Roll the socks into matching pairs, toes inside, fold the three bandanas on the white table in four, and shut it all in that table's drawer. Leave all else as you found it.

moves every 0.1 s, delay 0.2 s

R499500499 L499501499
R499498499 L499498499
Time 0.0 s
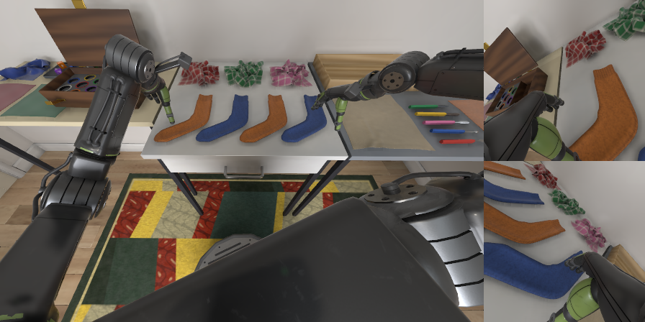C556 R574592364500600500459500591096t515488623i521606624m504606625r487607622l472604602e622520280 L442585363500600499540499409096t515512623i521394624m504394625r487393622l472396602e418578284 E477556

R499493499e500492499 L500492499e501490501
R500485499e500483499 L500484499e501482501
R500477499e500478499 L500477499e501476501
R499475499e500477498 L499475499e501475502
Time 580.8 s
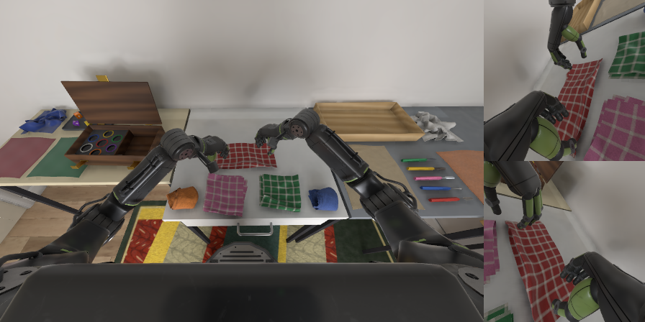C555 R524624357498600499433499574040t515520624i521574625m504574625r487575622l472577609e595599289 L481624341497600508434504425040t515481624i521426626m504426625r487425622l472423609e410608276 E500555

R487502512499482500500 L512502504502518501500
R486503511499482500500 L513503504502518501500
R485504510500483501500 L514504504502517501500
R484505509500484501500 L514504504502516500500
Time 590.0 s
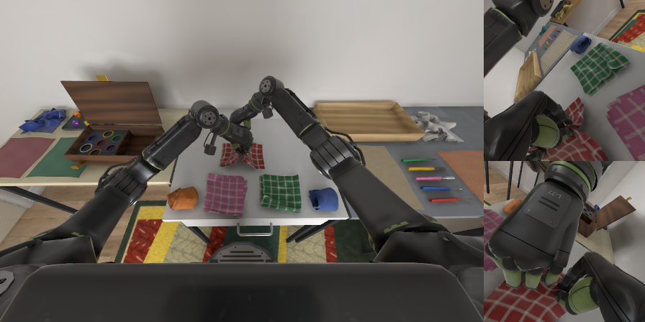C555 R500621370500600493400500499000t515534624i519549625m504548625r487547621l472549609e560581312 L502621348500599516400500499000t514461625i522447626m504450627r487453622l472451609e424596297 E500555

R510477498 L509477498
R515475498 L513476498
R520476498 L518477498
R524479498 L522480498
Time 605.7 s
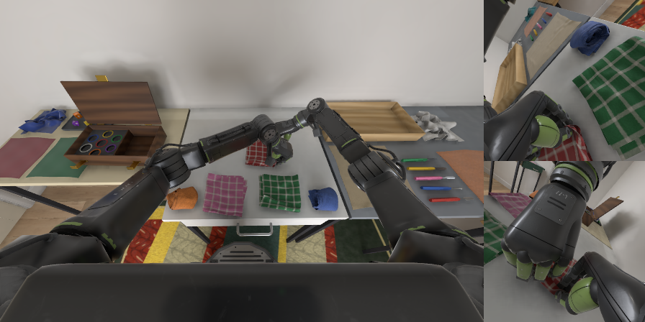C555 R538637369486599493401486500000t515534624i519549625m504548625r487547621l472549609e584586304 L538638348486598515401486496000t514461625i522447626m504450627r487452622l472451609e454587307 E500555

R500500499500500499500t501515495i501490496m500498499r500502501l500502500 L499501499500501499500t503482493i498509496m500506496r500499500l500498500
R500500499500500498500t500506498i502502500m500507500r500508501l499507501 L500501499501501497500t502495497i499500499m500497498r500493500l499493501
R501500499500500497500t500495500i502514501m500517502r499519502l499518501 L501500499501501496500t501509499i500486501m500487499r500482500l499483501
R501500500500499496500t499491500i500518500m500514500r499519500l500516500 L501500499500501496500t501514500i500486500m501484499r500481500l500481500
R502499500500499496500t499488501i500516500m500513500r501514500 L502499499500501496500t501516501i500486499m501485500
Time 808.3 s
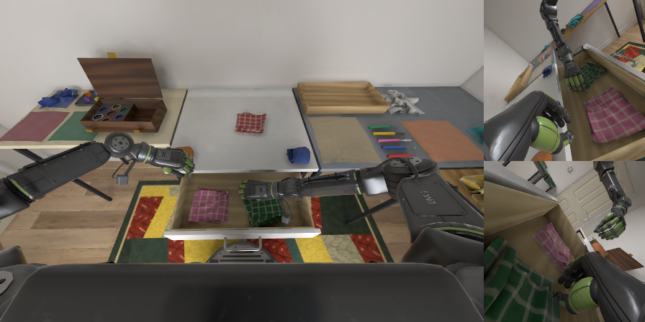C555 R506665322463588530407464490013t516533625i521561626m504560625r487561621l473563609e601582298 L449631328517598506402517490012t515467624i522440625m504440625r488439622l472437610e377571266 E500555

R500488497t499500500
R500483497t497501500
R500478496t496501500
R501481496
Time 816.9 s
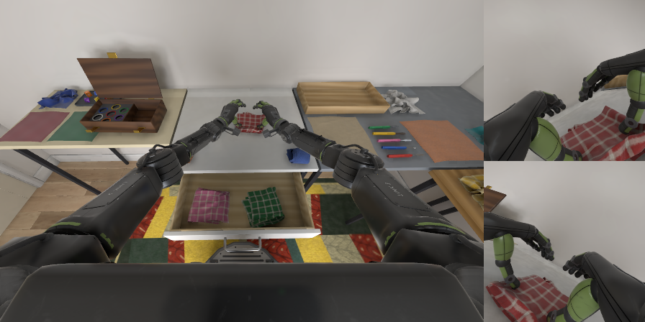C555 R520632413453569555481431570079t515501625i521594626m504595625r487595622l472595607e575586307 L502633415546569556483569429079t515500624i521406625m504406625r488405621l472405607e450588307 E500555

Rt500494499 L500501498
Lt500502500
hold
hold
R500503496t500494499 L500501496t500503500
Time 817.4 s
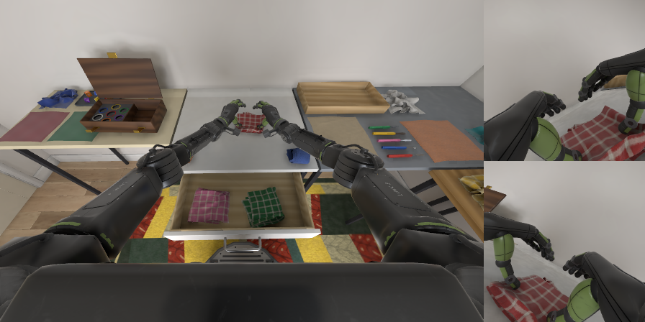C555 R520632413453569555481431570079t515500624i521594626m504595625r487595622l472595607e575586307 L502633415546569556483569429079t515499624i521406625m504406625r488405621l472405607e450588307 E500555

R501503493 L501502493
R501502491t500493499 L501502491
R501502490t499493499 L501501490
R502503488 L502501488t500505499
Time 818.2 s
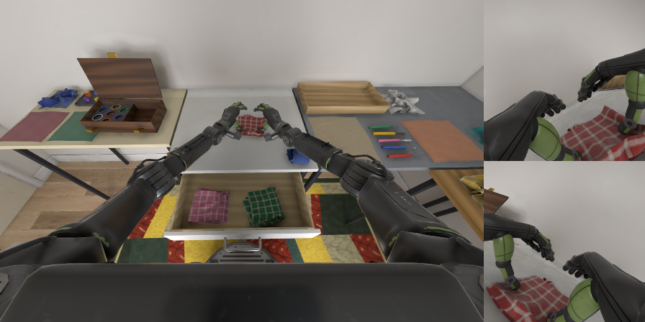C555 R521632407453569555481431570080t515500624i521594626m504595625r487595622l472595607e582591302 L503633409546569556483569429079t515500625i521406625m504406625r488405621l472405607e443596302 E500555

R503503479 L504501479
R503503477 L504501477
R504503476 L504501476
R505503475 L505501475
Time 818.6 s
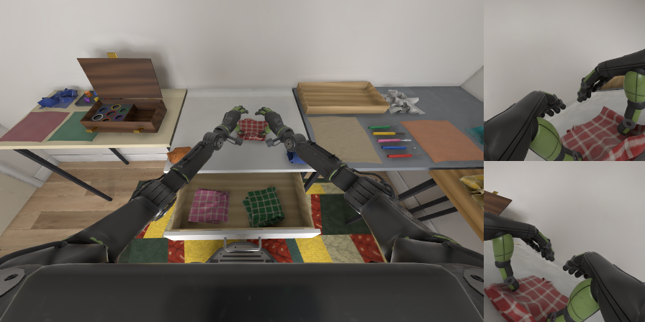C555 R522632400453569555481431570080t515499624i521594626m504595625r487595622l472595607e586599294 L505632401546569556483569429080t515501624i521406625m504406625r488405621l472405607e442606293 E500555

R505503474 L505501474t500503499
R505503474t499494499 L505501474501500501500
R504503474 L505501474
R504503475 L504501475t500502500
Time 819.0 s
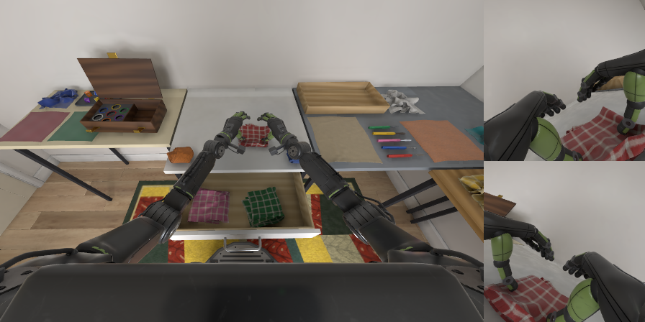C555 R525632390453569555481431570081t515499624i521594626m504595625r487595622l472595607e586611281 L507632391546569556483569429081t515502624i521406625m504406625r488405621l472405607e446616281 E500555

R504503476t499495499 L504500476t500501500
R504503477 L504500477
R504503479 L504501479
R503503481 L504501481t500500501
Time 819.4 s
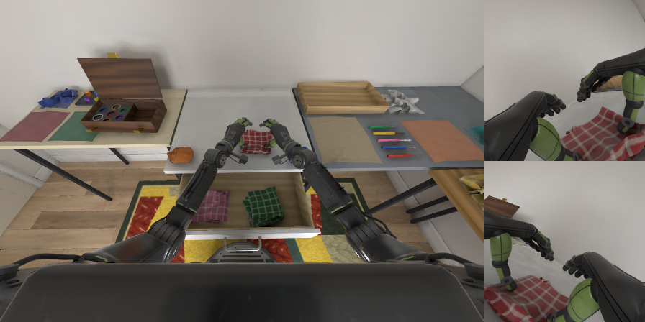C555 R527632380453569555482431570081t515498624i521594626m504595625r487595622l472595607e586617270 L509632381545569557482569430082t515503624i521406625m504406625r488405621l472405607e449622270 E500555

R503502483t500496499 L503502483
R503502485 L503503485t500499500
R502503487 L503503486
R502503489 L502502488
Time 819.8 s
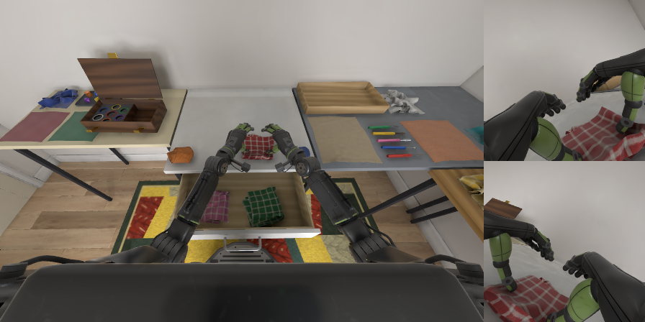C555 R528632373453569555482431570081t515498624i521594626m504595625r487595622l472595607e588619262 L510632373545569557483569430080t515501625i521406625m504406625r488405621l472405607e452625262 E500555

R501502490 L501501491
R501503491 L501501492t500503499
R501503492 L501501493
Rt500497500 L500501495
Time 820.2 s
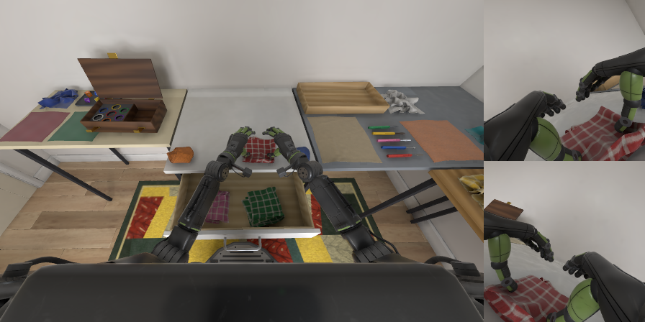C555 R529632368453569555482431570081t515499624i521594626m504595625r487595622l472595607e588620258 L511632369545569557482569430079t515500624i521406625m504406625r488405621l472405607e453626257 E500555

hold
Lt501502500
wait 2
R500502497 L500502497t500502500
R500502494t499495499 L501502495
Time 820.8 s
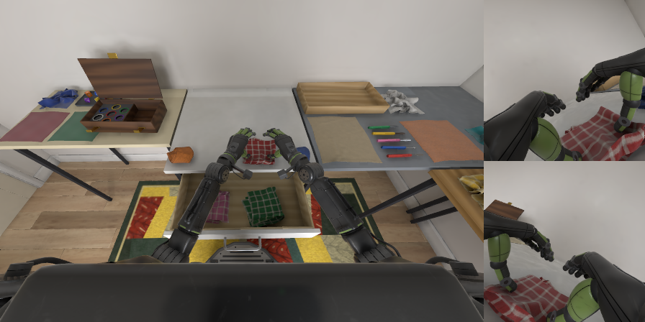C555 R530632367453569555482431570080t515500625i521594626m504595625r487595622l472595607e589620256 L512632367545569557482569430080t515501624i521406625m504406625r488405621l472405607e453627256 E500555

R501503492 L501501492t500503500
R501503490 L501501489
R502502486 L502501486
R503502483 L502501485
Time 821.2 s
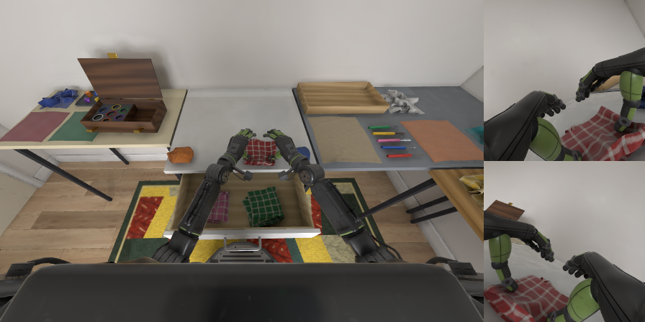C555 R530632365453569555482431570080t515500625i521594626m504595625r487595622l472595607e589620254 L512632365545569557482569430079t515500624i521406625m504406625r488405621l472405607e454627254 E500555

R503502483 L502501484t500504500
R503502484t499495499 L503501483
R502502485 L502501485
R502503487 L502501488
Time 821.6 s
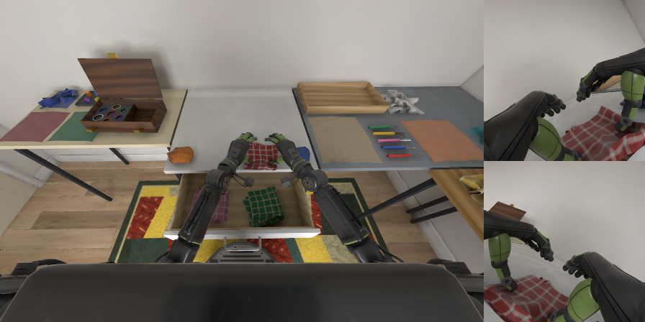C555 R531632359453569555482431570080t515499624i521594626m504595625r487595622l472595607e591621248 L513632359545569557482569430080t515500625i521406625m504406625r488405621l472405607e455628248 E500555

R502503491 L501501491
R501502493 L501501494t500503499
L500501497
hold
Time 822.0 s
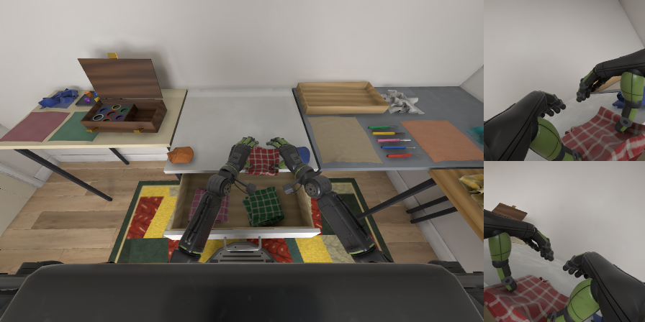C555 R532632354453569556482431570080t515499624i521594626m504595625r487595622l472595607e592620243 L514632354545569557483569430081t515501625i521406625m504406625r488405621l472405607e456628243 E500555

hold
Lt500501499
Rt500496499
R500497499 L500496499
R500491498500499499500 L500490498500500499500e499500501
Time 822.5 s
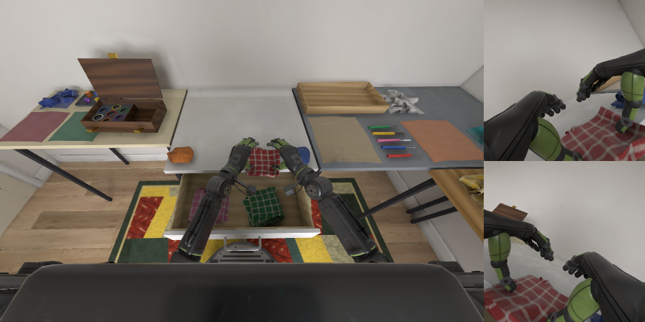C555 R533632353453569555482431570081t515499624i521594626m504595625r487595622l472595607e592620242 L514632353545569557482569430081t515502624i521406625m504406625r488405621l472405607e456628242 E500555

R499488497t500499500 L500488496t500499501e496500501
R499490495t500503501 L499491494e496501499
R499493490 L499493489499500500500t500498501e496501494
R499495485t500503501 L499495484e494501490
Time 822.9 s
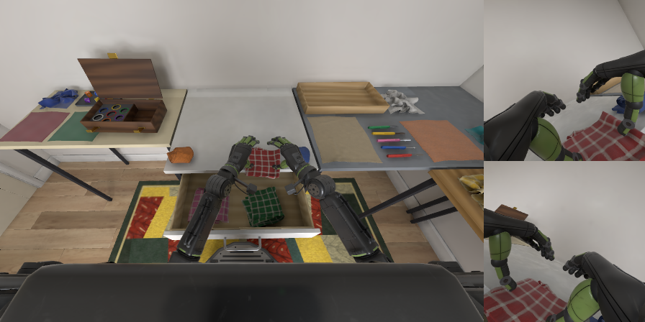C555 R533628352453569555480431570084t515496624i521594626m504595625r487595622l472595607e592620242 L514628352546569557483569430082t515502624i521406625m504406625r488405621l472405607e456628242 E500555

R500496480 L500496480e492500487
R499498477 L500498478e491500484
R499503477 L500504477e491500482
R499510478 L499510478
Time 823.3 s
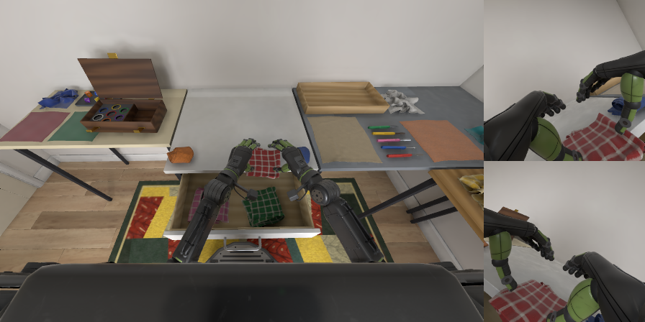C555 R533626345454569555481431570081t515499625i521594626m504595625r487595622l472595607e592621236 L514626345546569556483568429080t515501625i521406625m504406625r488405621l472405607e453628238 E500555

R499517482 L499516482
R499522487 L500522487
R500526494500500501500 L500526494501500499500
R500527501501500501500 L499527500
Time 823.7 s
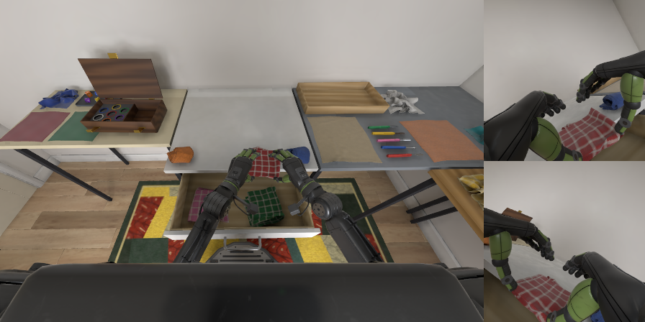C555 R533630337454569555481431570080t515499625i521594626m504595625r487595622l472595607e593619227 L514630337546569556483569429080t515501625i521406625m504406625r488405621l472405607e451628230 E500555

R500524505 L498524504
R500520507501500500500 L499520507501500499500
R500515510501500500500 L499515511
R500511515501500500500 L498511515501499500500
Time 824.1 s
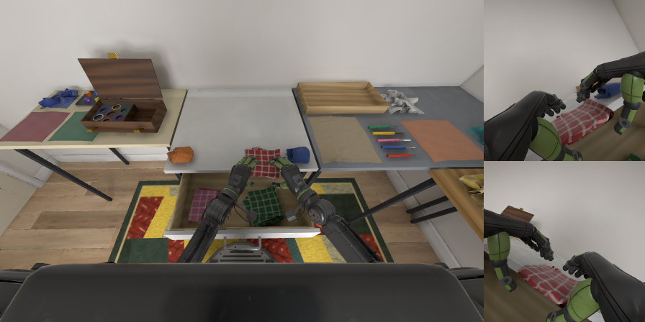C555 R533640337453568556481430569080t515499625i521594626m504595625r487595622l472595607e597617228 L514640336546568557484570430080t515501625i521406625m504406625r488405621l472405607e449628227 E500555

R500507516501501501500 L498507516501499500500
R500504515 L499503516
R499500514 L499500514
R499498513 L499498512
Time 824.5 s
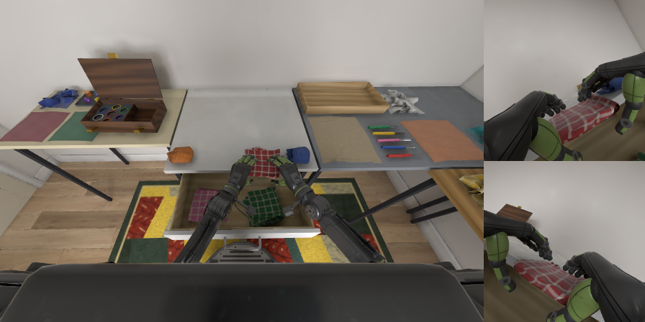C555 R533644343452567558483429568080t515499625i521594626m504595625r487595622l472595607e598617235 L514644342546567558485571431080t515501625i521406625m504406625r488405621l472405607e450628232 E500555

R499499507 L499499508
hold
R499501500
hold
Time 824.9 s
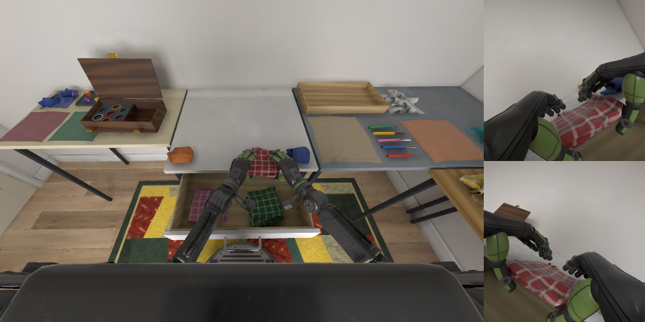C555 R533643347452567557483429568080t515499625i521594626m504595625r487595622l472595607e598617239 L514643347546567558485571431080t515501625i521406625m504406625r488405621l472405607e450628237 E500555

hold
hold
L500501501
R500502501 L500502501
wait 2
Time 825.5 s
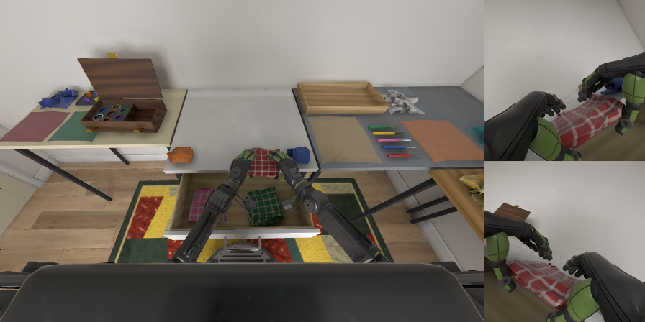C555 R533643347453567558483429568080t515499625i521594626m504595625r487595622l472595607e597618239 L514643347546567558485571431080t515501625i521406625m504406625r488405621l472405607e450629237 E500555

R499501500
hold
Rt500509500i500491500m500490500r500490500l500492502 Lt500490500i500510500m500511500r500511500l500509502
R499500499t500510500i500490500m500488500r500489500l500490502 L499500499501501500500t500489500i500512500m500512500r500512500l500511502
R499499498t500510500i500490500m500488500r500489500l500489502 L499500498t500489500i500511500m500512500r500512500l500511502
R499499498t500509500i500490500m500488500r500489500l500487500 Lt500490500i500511500m500512500r500512500l500513500
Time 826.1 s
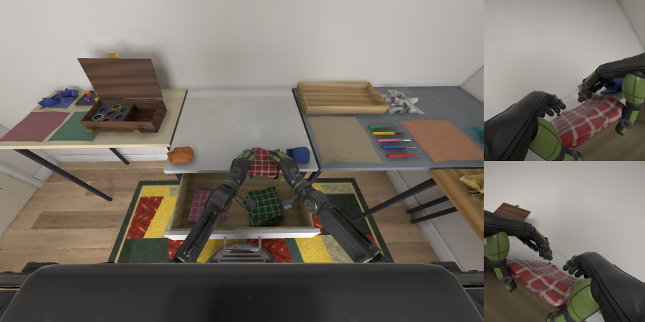C555 R533644347453567558483429568077t515501625i521592626m504593626r487593622l472593608e598618240 L514643347546567558485571431076t515499625i521408626m504408625r488407622l472407608e450629238 E500555

Rt500509500i500489500m500488500r500488500l500488500 L499500498t500490500i500512500m500512500r500512500l500513500
R500500498t500509500i500488500m500487500r500488500l500489500 L499499498t500503500i500512500m500512500r500512500l500511500
R500499498t500499500i500494500m500494500r500494500l500495500 L499498498t500498500i500501500m499500500r500505500l500503500
R500499498t500496500i500493500m500495500r500495500l500496500 Lt501490499i500502499m500500499r500503500l500502500
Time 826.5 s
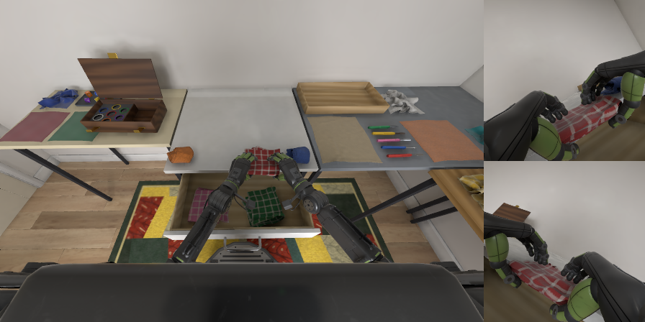C555 R533643347453567558483429568049t515513625i521578626m504576626r487577622l472576609e597618239 L514643346547566558484571432049t515488625i521424626m504425625r488424622l472424609e449629237 E500555

R499499498t500505499i500496499m500498499r500493500l500494500 L498501498t501482498i500504499m500501499r500502500
R500500498t501511499i500495499m500498499 L498500498t500487498i500504499m500502499
R500500499t501513498i500495499m500497499r500495499l500495500 L498499499t499492499i500503500m500503500r500503500l500503500
R500500499t501511498i500495499m500496499r500496499l500496500 L499499500t499494499i500502500m500503500r500504500l500504500
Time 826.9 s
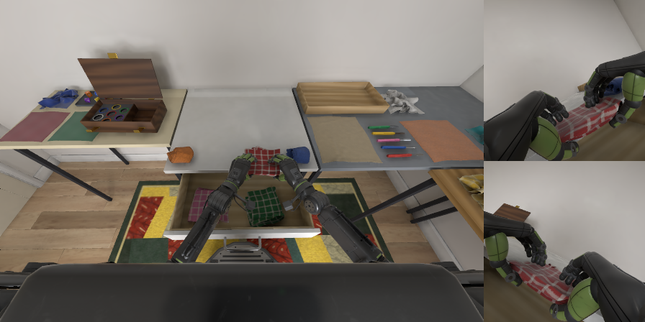C555 R533642346453567558483429568040t515513625i521568626m504568625r487568622l472570609e598618238 L514643346547566559484571432041t516484625i521429625m504428625r488431622l472429609e449629237 E500555

R500499499t500505499m500496500r500496500l500496500 L499499499i500502500
R500499499t499504500r500496500 L498499499t499494499i500502500m500502500r500503500l500503500
R500499499i500498500m500498500r500497500l500498500 L498500499t499494500i500502500m500502501r500502500
R499500498t499503500m500498500r500497500l500498500 L499500499t499495500i500502500m500502500r500502500l500502500
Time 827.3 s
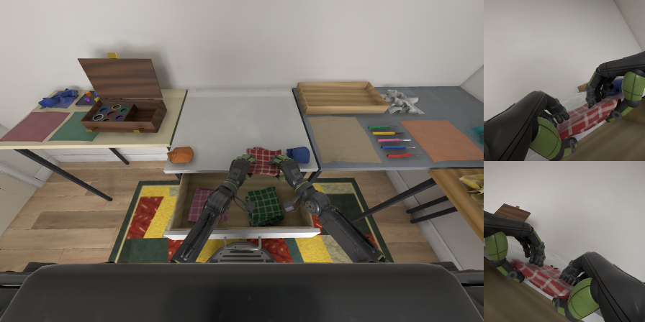C555 R534642345453567557483429568024t516525623i521563624m504564624r487562621l472563609e598617237 L514642345547566559484571432032t516479624i521433625m504432624r488435622l472433609e449628236 E500555

R499500498r500497500l500497500 L499499499t499495500i500502500m500503500r500502500l500502500
R500500498t500501500m500498500r500497500l500497500 L499499499t499494499i500503500m500503500r500503500l500503500
R500500499t500501500i500499500r500497500 L498500498i500503500m500503500r500503500
R500500499m500498500l500498500 L499500498t499498501i500497501m500497501r500494500l500495500
